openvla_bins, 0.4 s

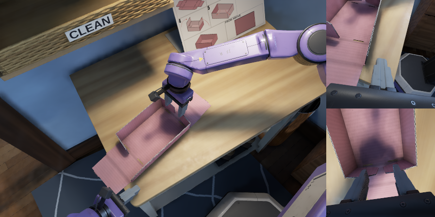R 42 -4 870, -3 53 85, -69 -62 37, 53. L -90 261 786, 61 -25 75, 70 62 -37, 0. Base. Camera 1618, -5 -48 -88

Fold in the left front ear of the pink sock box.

128 128 128 128 128 128 147 130 126 129 128 128 128 0 128 128 128
